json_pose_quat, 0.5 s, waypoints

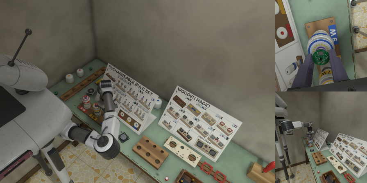R 528 -87 137, 0 0 -100, -100 0 0, 28. Base. Camera -18 -660 1199, 56 37 -74, 62 -78 7
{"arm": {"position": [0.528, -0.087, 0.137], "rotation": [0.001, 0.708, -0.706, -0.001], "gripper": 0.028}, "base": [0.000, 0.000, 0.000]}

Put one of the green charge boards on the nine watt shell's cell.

{"arm": {"position": [0.527, -0.087, 0.130], "rotation": [0.002, 0.708, -0.706, -0.001], "gripper": 0.000}}
